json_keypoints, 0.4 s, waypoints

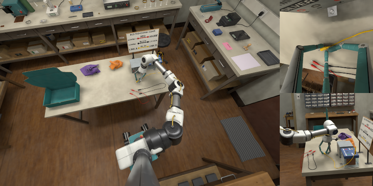R 635 -231 832, -8 33 -94, -74 -65 -16, 20, tips 0 -18 199, 12 7 167, -15 9 199. Base. Camera 86 -31 1820, 37 -15 -92, -38 -93 0
{"arm": {"points": [644.8, -270.6, 944.9, 649.4, -218.2, 835.3, 620.0, -244.1, 828.9], "thumb": [0.0, -17.6, 199.3], "index": [11.5, 6.5, 167.4], "middle": [-15.5, 9.0, 199.0]}, "base": [0.0, 0.0, 0.000]}

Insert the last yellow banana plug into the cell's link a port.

{"arm": {"points": [644.6, -270.1, 942.3, 649.2, -217.7, 832.7, 619.7, -243.6, 826.3], "thumb": [0.0, -17.5, 199.3], "index": [11.7, 6.7, 167.5], "middle": [-15.7, 9.1, 199.0]}, "base": [0.0, -0.1, 0.000]}
